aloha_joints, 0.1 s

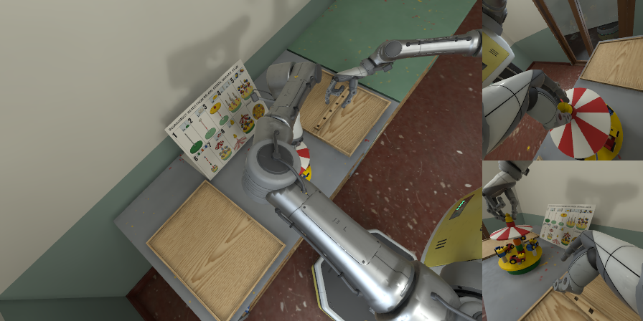R joints 25 75 -37 105 124 -35 -12, 569 -309 174, -15 64 -75, 89 42 17, 29, tips 13 20 134, 17 81 136, 7 47 80, -11 43 71. L joints 96 19 -88 76 122 -107 -140, 581 3 251, 2 3 -100, 82 -57 0, 21, tips 15 -31 134, 26 -67 136, 7 -69 135, -11 -46 60. Torso joints 822. Base. Camera 340 355 1013, 38 -26 -89, -75 -65 -13
[1.676, 0.337, -1.532, 1.322, 2.122, -1.872, -2.439, 0.20, 0.015, -0.031, 0.134, 0.026, -0.067, 0.136, 0.007, -0.069, 0.135, -0.011, -0.046, 0.060, 0.438, 1.312, -0.639, 1.840, 2.158, -0.619, -0.213, 0.28, 0.013, 0.020, 0.134, 0.017, 0.081, 0.136, 0.007, 0.047, 0.080, -0.011, 0.043, 0.071, 0.822, 0.000, 0.000, 0.000]

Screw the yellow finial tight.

[1.677, 0.336, -1.529, 1.321, 2.130, -1.866, -2.427, 0.20, 0.015, -0.031, 0.134, 0.026, -0.067, 0.136, 0.007, -0.069, 0.135, -0.011, -0.046, 0.060, 0.437, 1.312, -0.638, 1.840, 2.159, -0.619, -0.213, 0.27, 0.014, 0.019, 0.134, 0.017, 0.081, 0.136, 0.007, 0.047, 0.079, -0.011, 0.044, 0.070, 0.822, 0.000, 0.000, 0.000]
